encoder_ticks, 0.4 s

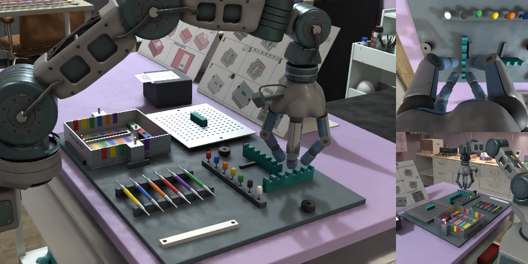R joints 46 -29 46 59 0 75 -62, 654 -263 80, 0 0 -100, 70 71 0, 29, tips 0 -24 158, 24 0 157, 0 24 157, -24 0 157. Torso joints 553. Base. Camera -19 -1006 544, 48 79 -39, 86 -51 2
2568,1720,2570,2721,2045,2900,1342,29,0,-24,158,24,0,157,0,24,157,-24,0,157,553,0,0,2048

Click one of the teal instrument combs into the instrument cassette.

2574,1712,2569,2740,2043,2883,1346,29,0,-24,158,24,0,157,0,24,157,-24,0,157,553,0,0,2048
